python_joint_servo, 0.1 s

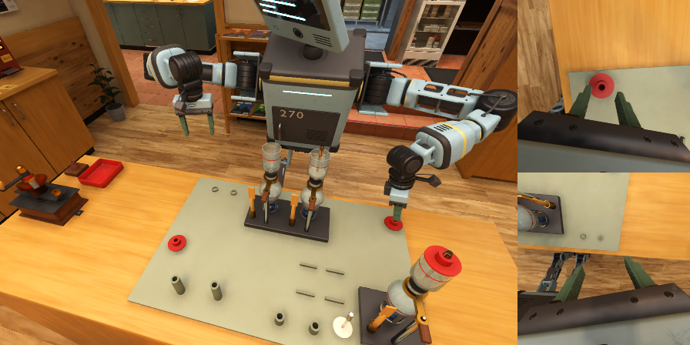R joints 137 69 -91 122 -70 104 -142, 373 -325 290, 1 1 -100, 30 -95 0, 72. L joints 128 66 -122 128 -106 83 -44, 391 357 83, 7 24 -97, 96 -28 0, 43. Torso joints 451. Base. Camera 1006 38 750, -71 -18 -68, -24 97 -1
right.servo_j([2.393, 1.209, -1.586, 2.128, -1.215, 1.817, -2.481])
right.gripper.move(0.072)
left.servo_j([2.231, 1.158, -2.125, 2.227, -1.842, 1.448, -0.767])
left.gripper.move(0.043)
torso.move(0.451)
base.move(0.000, 0.000, 0.000)

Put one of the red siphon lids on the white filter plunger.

left.servo_j([2.194, 1.158, -2.137, 2.211, -1.879, 1.424, -0.753])
